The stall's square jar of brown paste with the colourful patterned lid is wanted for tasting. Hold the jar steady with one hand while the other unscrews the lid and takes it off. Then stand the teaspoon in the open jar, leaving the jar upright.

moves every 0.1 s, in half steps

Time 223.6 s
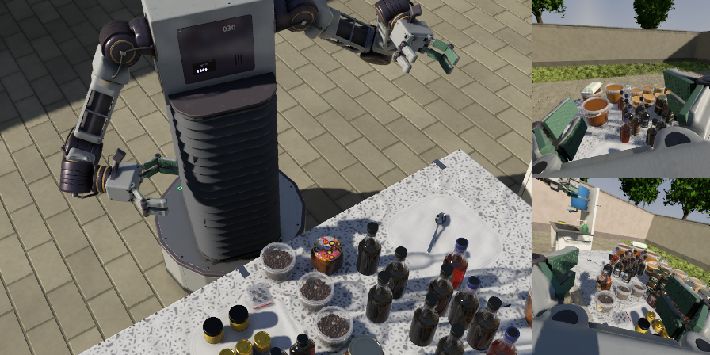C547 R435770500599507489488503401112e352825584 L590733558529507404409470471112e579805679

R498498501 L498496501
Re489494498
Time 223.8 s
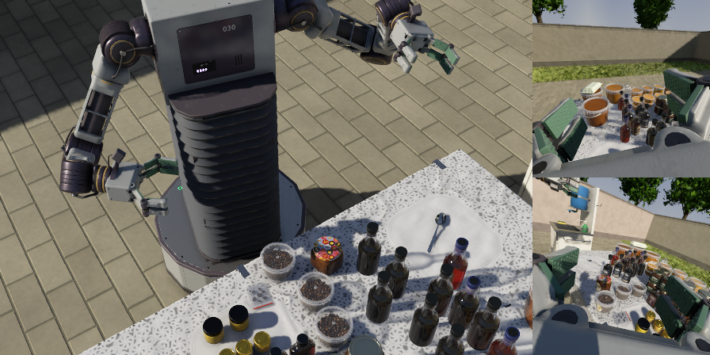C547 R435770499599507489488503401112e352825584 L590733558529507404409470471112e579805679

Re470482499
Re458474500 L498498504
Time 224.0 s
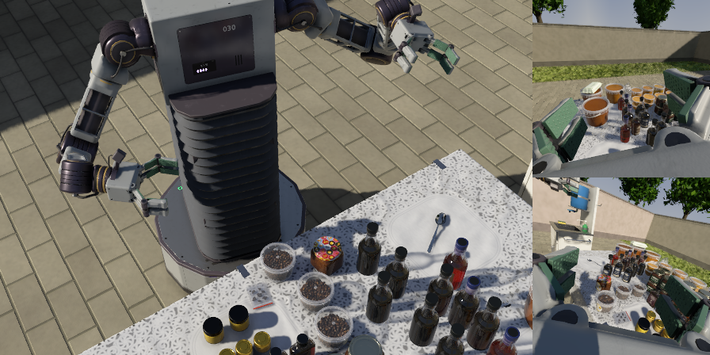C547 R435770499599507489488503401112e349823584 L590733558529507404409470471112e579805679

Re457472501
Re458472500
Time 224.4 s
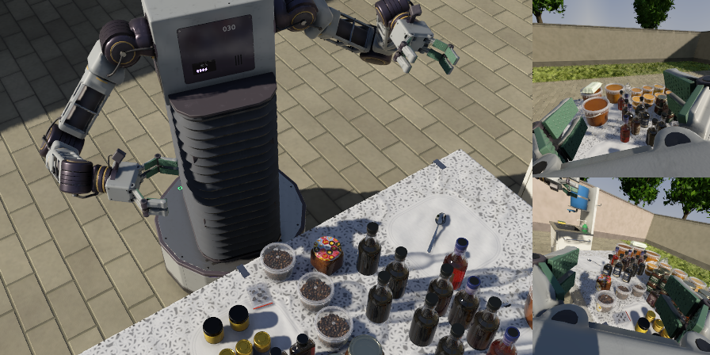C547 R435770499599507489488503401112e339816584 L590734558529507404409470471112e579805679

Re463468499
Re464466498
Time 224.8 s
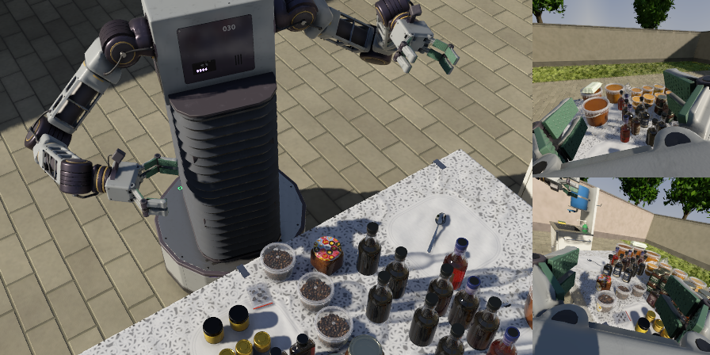C547 R435770499599507489489503401112e331809584 L590733558529507404409470471112e579805679

Re469466497
Re472464498
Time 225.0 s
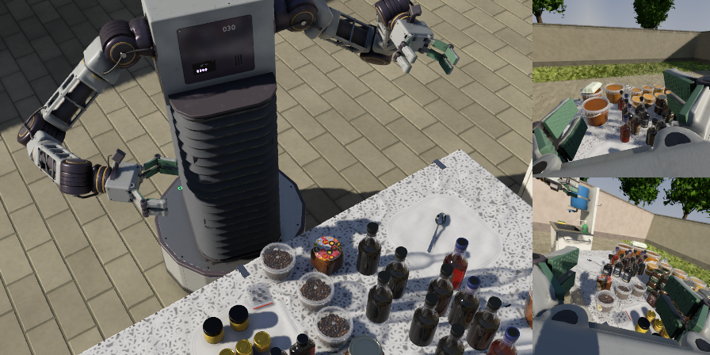C547 R435770499599507489489503401112e327805584 L590734558528507404409470471112e579805679

Re474464498
Re476466497
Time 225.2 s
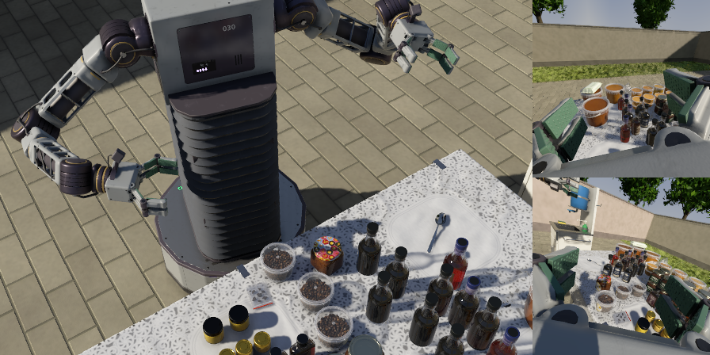C547 R435770500599507489489503401112e324801584 L590733558529507404409470471112e579805679

Re476466497
R501498502499500498470e485476496 L498496501499500498476
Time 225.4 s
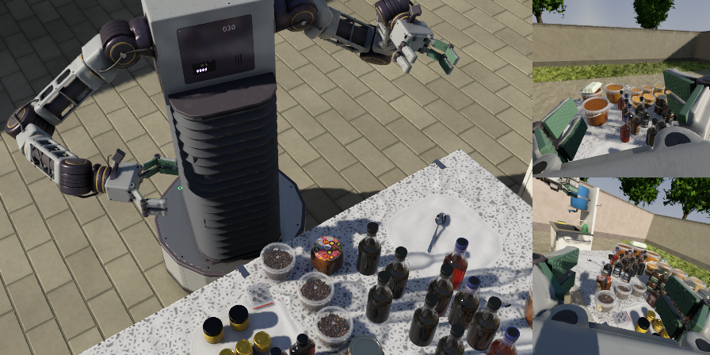C547 R435770499599507489489503401112e322797583 L590733558529507404409470471112e579805679

R509500503498502494500e506506498 L499496496496500498500
R525502505498502490500e524538500 L498498487489500495500
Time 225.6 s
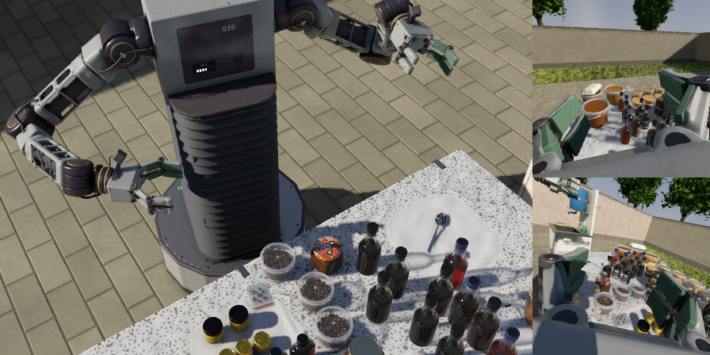C547 R437770500599504488488503401085e322797584 L590733557529505404409470471096e579806679

R545506505495504482500 L497498478483500493500
R561510507493508476500 L495500472476500490500
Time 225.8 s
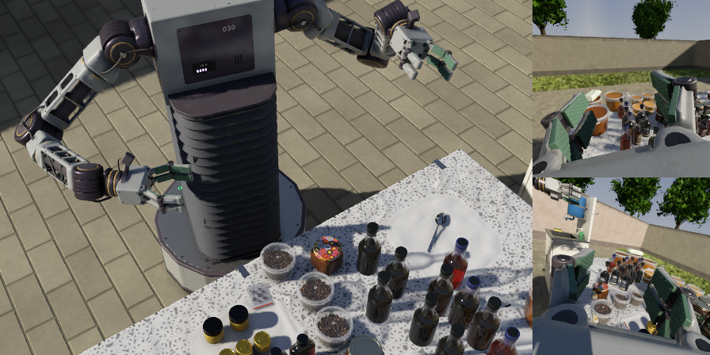C547 R443772500599496486486502401082e326803584 L590733554529496404408471474088e577808678

R571512507494512470500 L492498464473502485500
R579518509496516469500 L485500461470504482500
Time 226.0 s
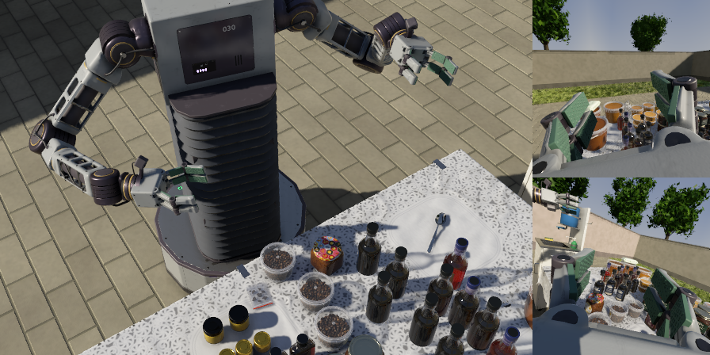C547 R451773500597484482482501402082e333812585 L589733550527485405406474477088e575812677

R587526510499520471500 L480502460471506479500
R590532511503526476500 L474502459473508475500
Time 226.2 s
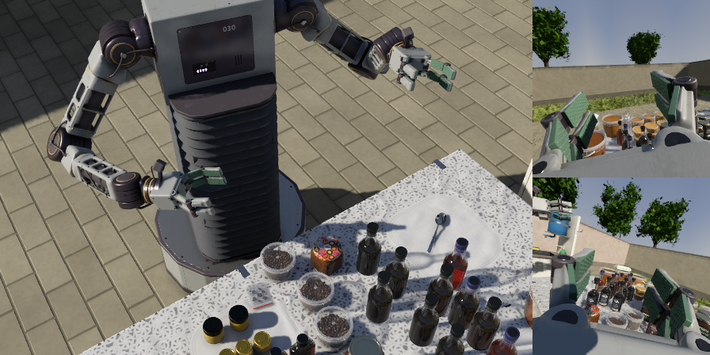C547 R458776501594477476476503403082e342821588 L587734546525475406404478481088e571816675

R591540512506530481500 L469504458476510473500
R587546513508530487500e558538521 L465506461479510473500
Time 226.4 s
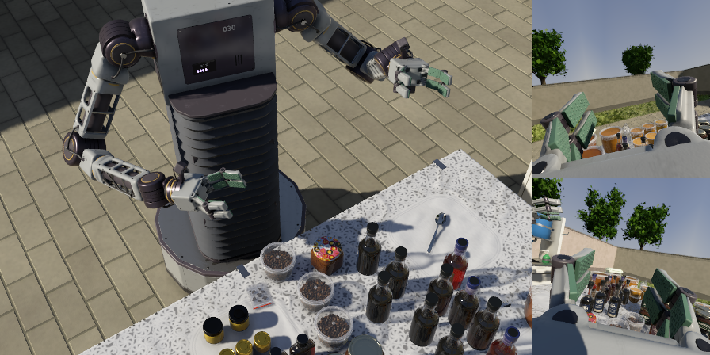C547 R471782502588469463464508407082e351827591 L583735540516462409402489487088e570818673

R577546512511528495500 L466506468483510475500
R568546514513526501500 L463506472484510477500
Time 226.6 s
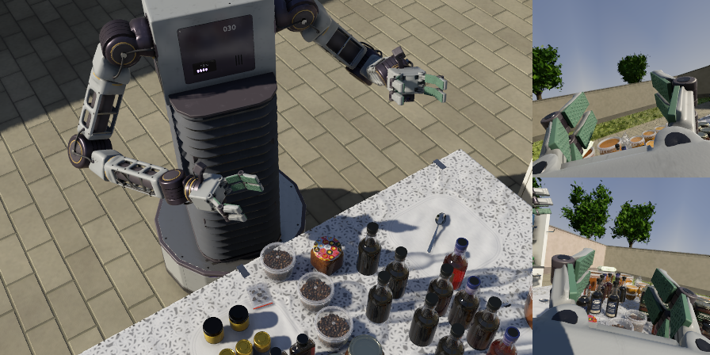C547 R478785503584469455457512411082e355829591 L580736537511457410401495490088e569818671

R557546516512524504500e488472445 L463506475487512477500
R547548516513522508500e498476448 L466504475490512478500
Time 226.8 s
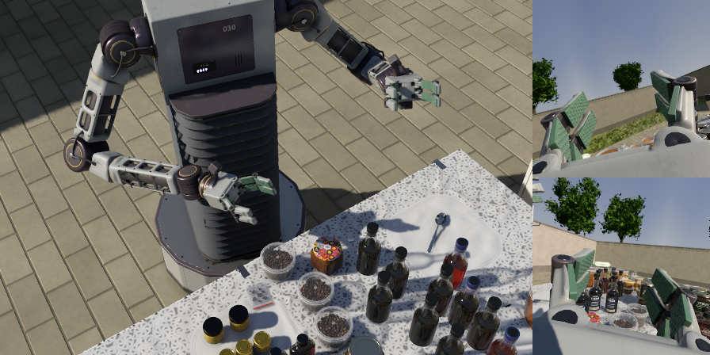C547 R486792505579473444447516417082e354827586 L576737534502450413400505495088e571817670

R547548516512520511500e514486456 L468504478492510478500
R553554520513518515500e527490455 L462508477491512477500
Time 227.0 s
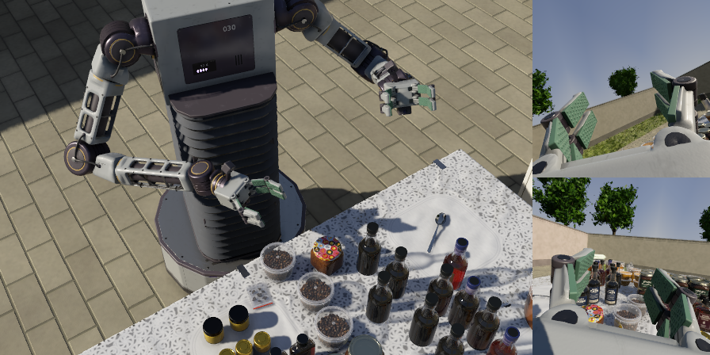C547 R492797506575479437440518422082e356825582 L572738531494448415401513499088e573815669

R557560526515520521500e541496457 L455512473491514472500e528474481
R559566532517520527500e554502465 L450514469493516469500e532470476
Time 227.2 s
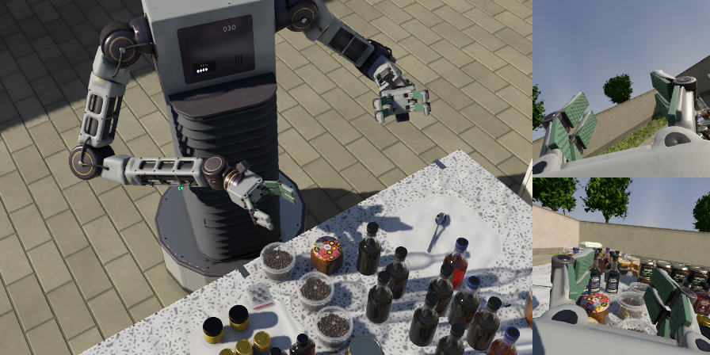C547 R499805509571490430432516428082e360825577 L567740527484446417403524503088e576812667

R556566534516516530500 L446516472493518469500e536462475
R549564536514514531500 L446518474494518467500e538456474
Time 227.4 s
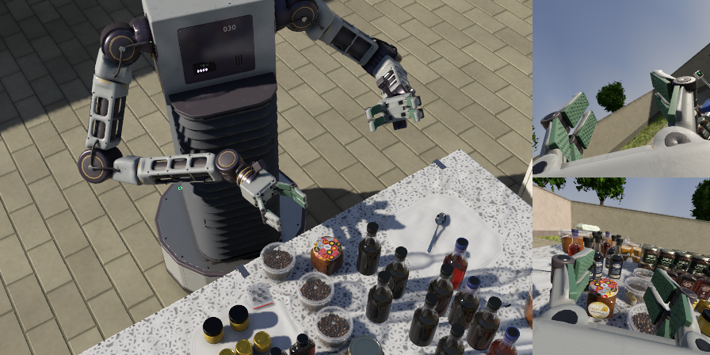C547 R505812513567502426426512433082e367826575 L561742524472446421407536509088e580809665

R545560537513512532500 L446518474494518467500e538454471
R539560531511508529500 L446520474497518468500e536452468
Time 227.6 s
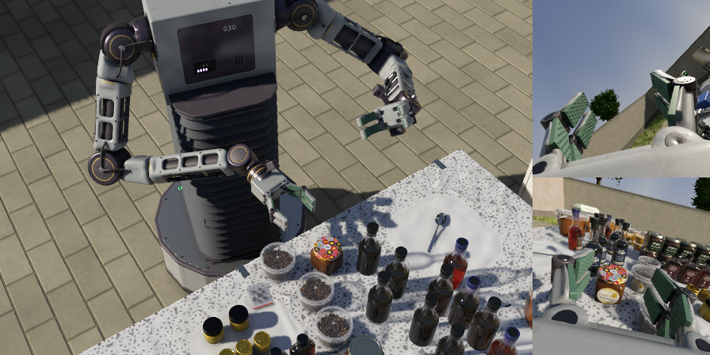C547 R510819517563513423422506437082e374827574 L556745521460449424413547514088e584804662

R531564520509506523500 L448524478499518467500e533452467
R521560510506504515500 L449524479499518467500e530452467
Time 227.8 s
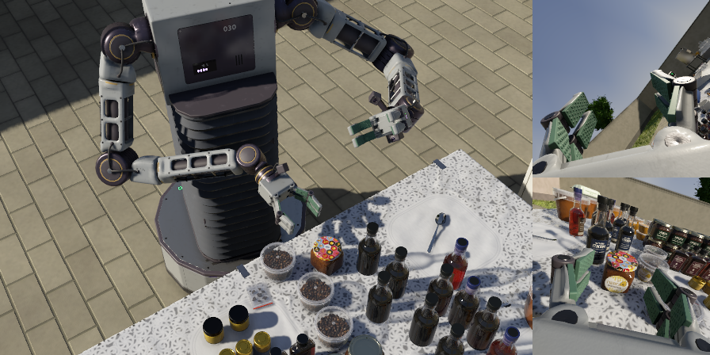C547 R514827518560520423421501439082e379828574 L550748519449454428421558519088e587799659

R514556500503502508500 L450526481500518468500
R507544495502500503500 L450528481502518467500
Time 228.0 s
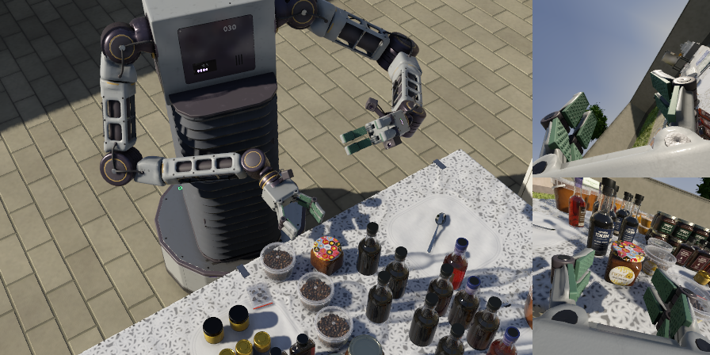C547 R515833518559522422420500440082e381829575 L545751516439460432430567524088e590795655

R502528496 L451530483502518467500
R502512499 L455530485502518467500
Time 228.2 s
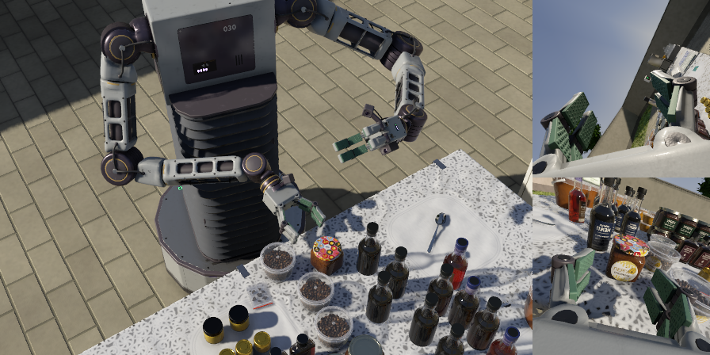C547 R515836517559523422420500439082e382830576 L540755514430469436440575529088e591791651

R500504500 L458532485503516466500
L460532484505516465500
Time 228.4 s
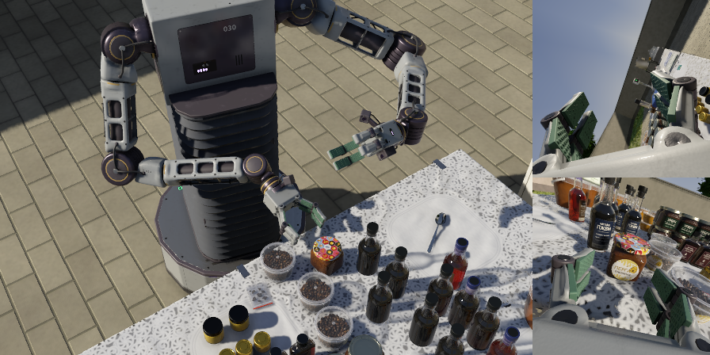C547 R516837517559523422420500439082e382830576 L536759512423479440452581533088e592788647

L461534486506516467500
L462536487506516467500
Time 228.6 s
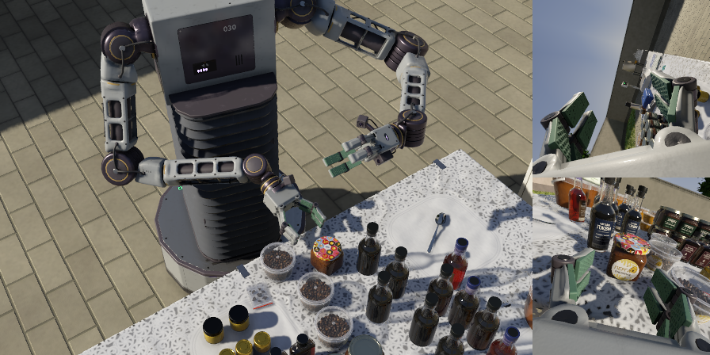C547 R516837517559523423420500439082e382830576 L532764510417490445465586538088e593785642

L465538488506516467500
L469538490506514467500
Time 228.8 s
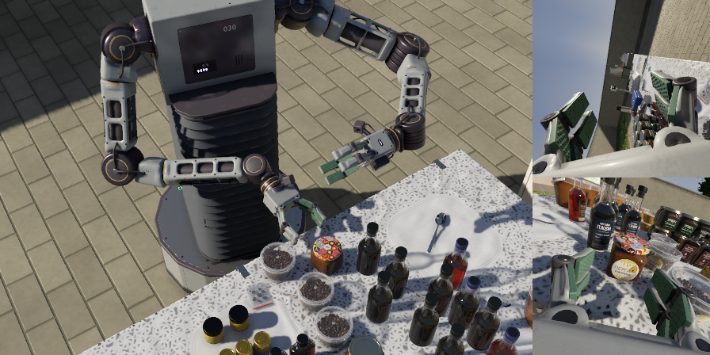C547 R516837517559523423420500439082e382830576 L528768509413502450479589541088e593783637

L472538491506514467500
L473538489508514465500
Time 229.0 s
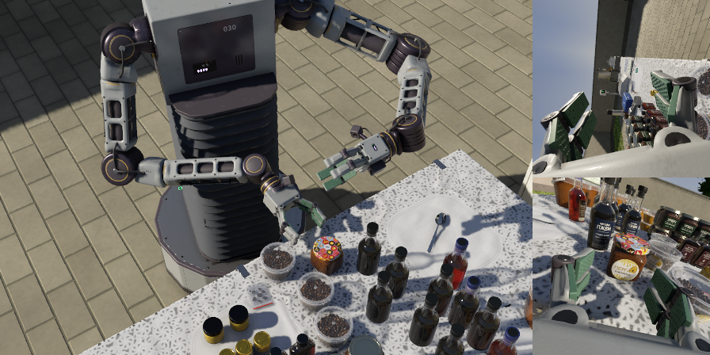C547 R516836517559523423420500439082e382830576 L525773508412514455492590544088e593780633

L478540489509512464500
L482538491508510465500
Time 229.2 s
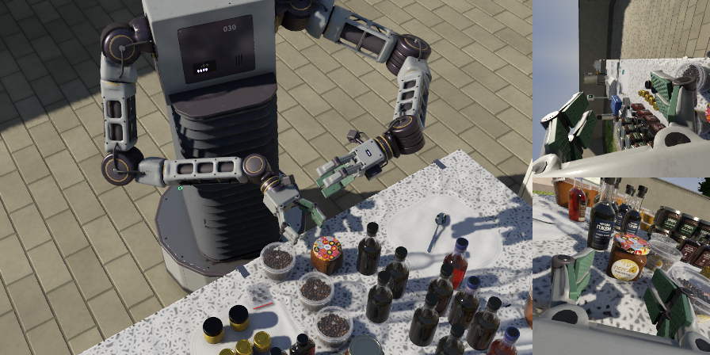C547 R516836517559523423420500439082e382830576 L523778506413527460506588547088e592778628

L483538493508510465500
L483538493510512466500e490472454
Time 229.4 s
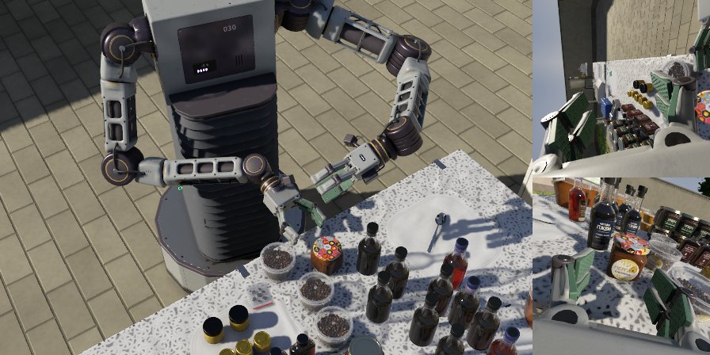C547 R516836517559523423420500439082e382830576 L522783505415539465519585549088e591776624

L487538492510510466500
L492538491509508464500
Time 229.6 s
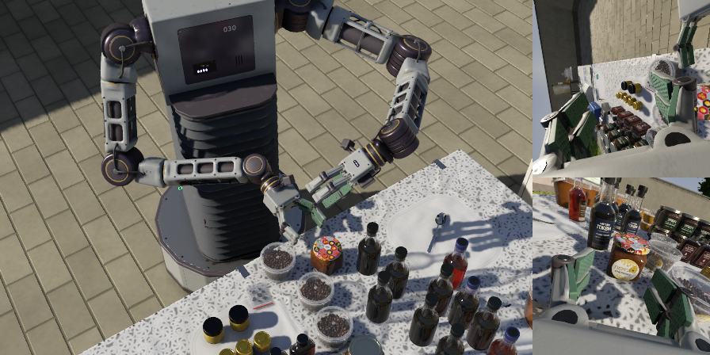C547 R516837517559523423420500439082e382830576 L521787504420552470532580551088e590773620

L495536493509508464500
L498534494510508466500
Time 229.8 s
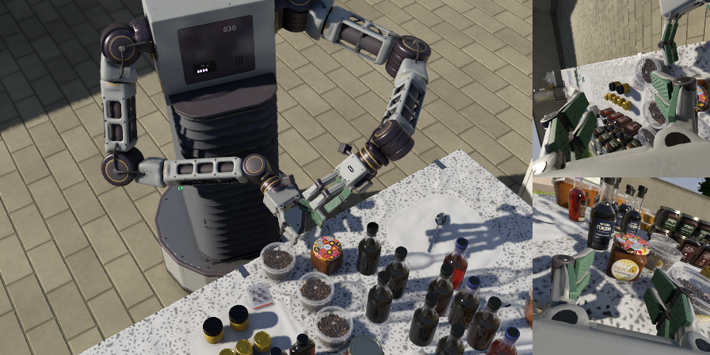C547 R516836517559523423420500439082e382830576 L521792503426563474544573553088e589770616

L502534492512506465500
L503532493511504463500
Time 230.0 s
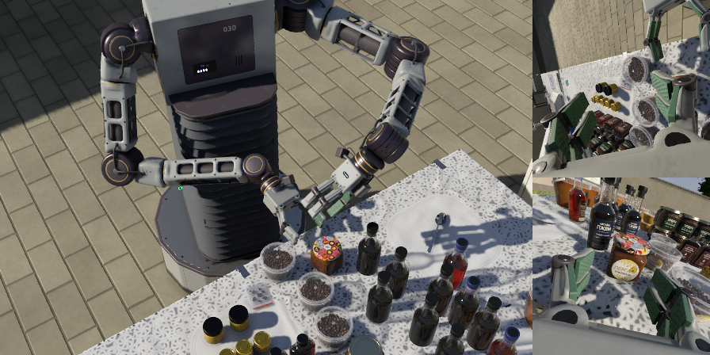C547 R516836517559523423420500439082e382830576 L521795502433571478552566554088e587768611

L503530493509504464500
L505528494510504466500
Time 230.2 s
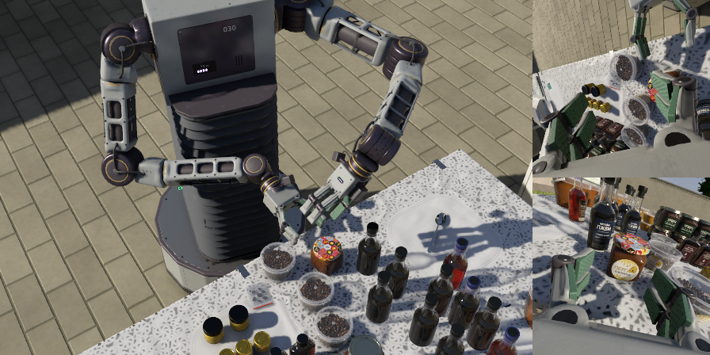C547 R516836517559523423420500439082e382830576 L522799502442580482561557555088e585765608

L510526493511504463500
L513524494511502463500
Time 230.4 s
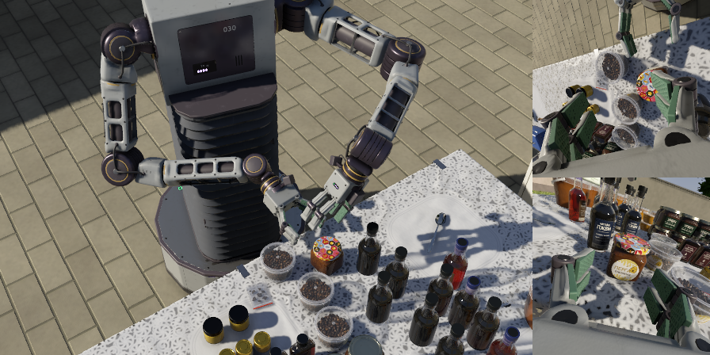C547 R516836517559523423420500439082e382830576 L523803500457589487571542557088e582763603

L514520495510500466500
L515518494510498466500
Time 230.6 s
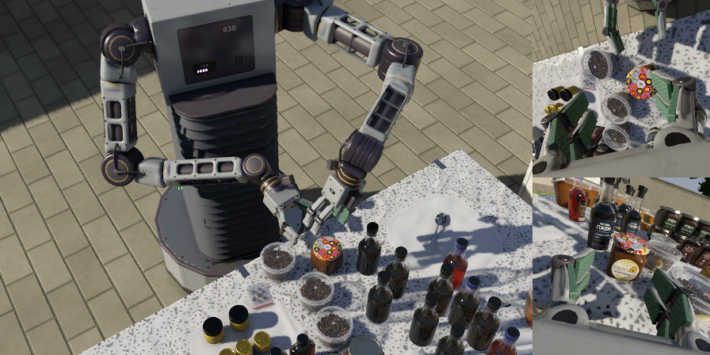C547 R516836517559523423420500439082e382830576 L525806500469595491575530559088e580760600

L518516495509498464500
L517518496509498464500
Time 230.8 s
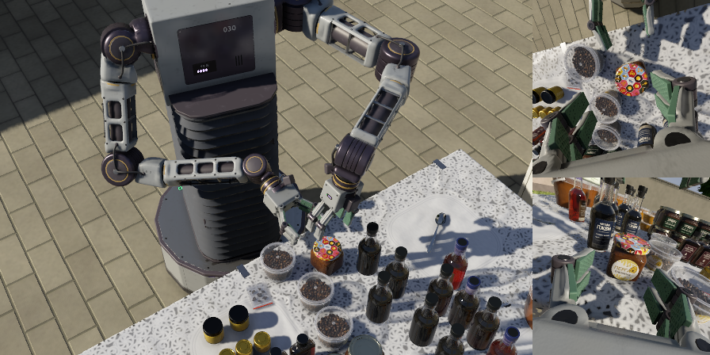C547 R516836517559523423420500439082e382830576 L528808499482598495578518560088e577758596

L514524495509500467500
L511526495507500475500
